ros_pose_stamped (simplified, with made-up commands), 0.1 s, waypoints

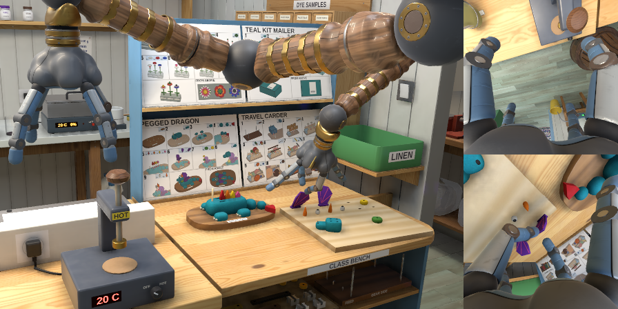R 556 -416 971, 36 -26 -90, 74 -51 44, 18, tips 0 -18 179, 137 0 165, 0 19 179, -144 0 160. L 676 449 1257, 0 0 -100, 0 -100 0, 195, tips 0 110 179, 110 0 179, 0 -110 179, -110 0 179. Base. Camera -66 1056 1490, 51 -82 -26, -84 -54 4
right_pose: {position: {x: 0.5561, y: -0.4160, z: 0.9713}, orientation: {x: 0.863, y: 0.451, z: 0.101, w: 0.205}}
right_gripper: {position: 0.0177}
right_thumb: {thumb_x: 0.0000, thumb_y: -0.0184, thumb_z: 0.1787}
right_index: {index_x: 0.1369, index_y: 0.0000, index_z: 0.1653}
right_middle: {middle_x: 0.0000, middle_y: 0.0190, middle_z: 0.1787}
right_ring: {ring_x: -0.1438, ring_y: 0.0002, ring_z: 0.1596}
left_pose: {position: {x: 0.6756, y: 0.4486, z: 1.2572}, orientation: {x: -1.000, y: 0.000, z: 0.001, w: 0.001}}
left_gripper: {position: 0.1954}
left_thumb: {thumb_x: 0.0000, thumb_y: 0.1098, thumb_z: 0.1788}
left_index: {index_x: 0.1097, index_y: 0.0000, index_z: 0.1788}
left_middle: {middle_x: 0.0000, middle_y: -0.1098, middle_z: 0.1788}
left_ring: {ring_x: -0.1098, ring_y: 0.0000, ring_z: 0.1788}
base: {forward: 0.0000, left: 0.0000, turn_left: 0.000}

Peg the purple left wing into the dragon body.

right_pose: {position: {x: 0.5659, y: -0.4270, z: 0.9457}, orientation: {x: 0.864, y: 0.452, z: 0.097, w: 0.200}}
right_gripper: {position: 0.0174}
right_thumb: {thumb_x: 0.0000, thumb_y: -0.0188, thumb_z: 0.1786}
right_index: {index_x: 0.1426, index_y: 0.0000, index_z: 0.1604}
right_middle: {middle_x: 0.0000, middle_y: 0.0192, middle_z: 0.1789}
right_ring: {ring_x: -0.1470, ring_y: 0.0002, ring_z: 0.1564}
left_pose: {position: {x: 0.6755, y: 0.4486, z: 1.2572}, orientation: {x: -1.000, y: 0.001, z: 0.000, w: 0.000}}
base: {forward: 0.0001, left: 0.0006, turn_left: 0.001}
